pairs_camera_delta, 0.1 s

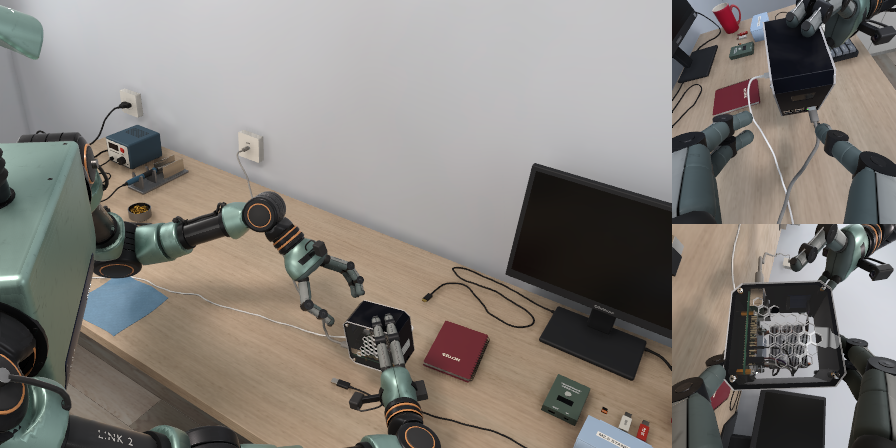R 94 223 1107, -9 -53 85, -18 -83 -53, 98, tips 0 -58 146, 12 57 147, -12 57 147. L 13 156 1181, 64 77 6, -64 58 -50, 67, tips 0 43 145, 12 -41 145, -12 -41 145. Camera 915, 5 -84 -54

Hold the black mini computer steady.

R: position x=-6 y=-9 z=-5 rotation rx=+0.9 ry=-2.5 rz=-0.7 grip=-15 thumb thumb_x=+0 thumb_y=+36 thumb_z=-2 index index_x=+0 index_y=-31 index_z=-1 middle middle_x=+0 middle_y=-30 middle_z=-1 | L: position x=-1 y=-4 z=+8 rotation rx=+0.0 ry=+9.1 rz=-4.0 grip=-12 thumb thumb_x=+0 thumb_y=-11 thumb_z=-2 index index_x=+0 index_y=+7 index_z=+0 middle middle_x=+0 middle_y=+7 middle_z=+0
